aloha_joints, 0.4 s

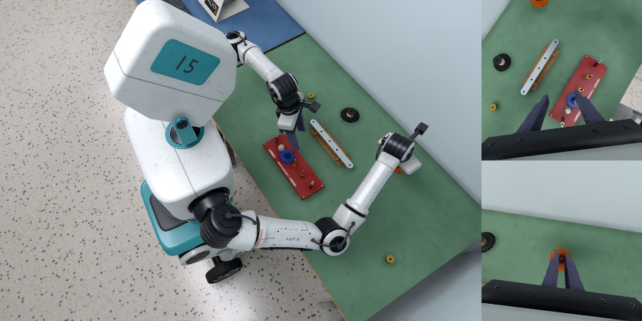R joints 62 28 -36 75 -139 91 19, 681 -264 86, 48 3 -88, 6 -100 0, 14. L joints 85 15 -73 106 -101 96 42, 419 -34 113, 18 -19 -97, -72 -69 0, 66. Torso joints 274. Base. Camera 55 -450 1056, 14 41 -90, 89 -45 -7
[1.479, 0.256, -1.269, 1.847, -1.767, 1.672, 0.729, 0.51, 1.091, 0.485, -0.633, 1.313, -2.419, 1.582, 0.339, 0.11, 0.274, 0.000, 0.000, 0.000]

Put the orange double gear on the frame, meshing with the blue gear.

[1.484, 0.266, -1.279, 1.586, -1.866, 1.580, 0.635, 0.78, 0.965, 0.573, -0.577, 1.707, -2.274, 1.726, 0.334, 0.00, 0.274, 0.000, 0.000, 0.000]
